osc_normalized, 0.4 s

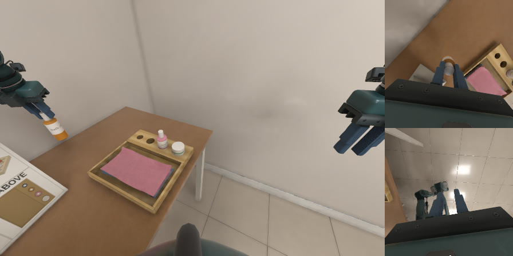R 321 -352 284, 0 1 -100, -18 -98 -1, 26. L 549 510 239, 24 4 -97, 14 -99 0, 21. Base. Camera 116 -2 503, 79 -2 -61, -2 -100 0

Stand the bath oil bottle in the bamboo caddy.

[0.000, 0.000, 0.000, 0.000, 0.000, 0.000, 0.53, 0.112, -0.546, -0.133, -0.002, 0.002, 0.088, 1.00, 0.000, 0.000, 0.000]
